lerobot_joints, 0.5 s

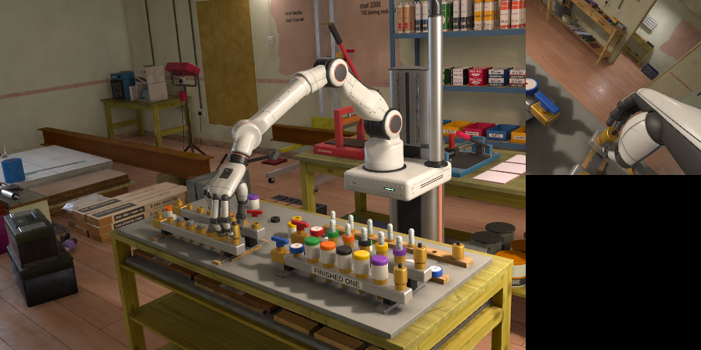R joints 5 44 72 9 34 -36, 846 -12 124, -1 0 -100, 99 16 0, 34, tips 20 39 176, 34 94 178, 9 94 177, -14 60 82, -31 58 75. Torso joints 535. Base. Camera 1916 1269 742, -66 -70 -27, -71 70 -8
{"j1.pos": 4.9, "j2.pos": 44.2, "j3.pos": 72.0, "j4.pos": 9.4, "j5.pos": 33.7, "j6.pos": -35.7, "grip.pos": 25, "thumb_x.pos": 20.2, "thumb_y.pos": 38.9, "thumb_z.pos": 176.4, "index_x.pos": 34.2, "index_y.pos": 93.9, "index_z.pos": 177.7, "middle_x.pos": 9.0, "middle_y.pos": 93.5, "middle_z.pos": 177.4, "ring_x.pos": -13.9, "ring_y.pos": 59.6, "ring_z.pos": 81.9, "little_x.pos": -31.2, "little_y.pos": 58.0, "little_z.pos": 74.5, "t1.pos": 535.4, "forward.pos": 0.0, "left.pos": 0.0, "turn_left.pos": 0.0}

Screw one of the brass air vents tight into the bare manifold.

{"j1.pos": 3.4, "j2.pos": 46.8, "j3.pos": 66.3, "j4.pos": 5.5, "j5.pos": 36.8, "j6.pos": -32.2, "grip.pos": 21, "thumb_x.pos": 21.5, "thumb_y.pos": 41.2, "thumb_z.pos": 175.6, "index_x.pos": 34.2, "index_y.pos": 94.0, "index_z.pos": 177.7, "middle_x.pos": 9.0, "middle_y.pos": 93.6, "middle_z.pos": 177.4, "ring_x.pos": -13.8, "ring_y.pos": 57.2, "ring_z.pos": 92.0, "little_x.pos": -30.3, "little_y.pos": 56.2, "little_z.pos": 82.4, "t1.pos": 535.5, "forward.pos": 0.0, "left.pos": 0.2, "turn_left.pos": 0.0}
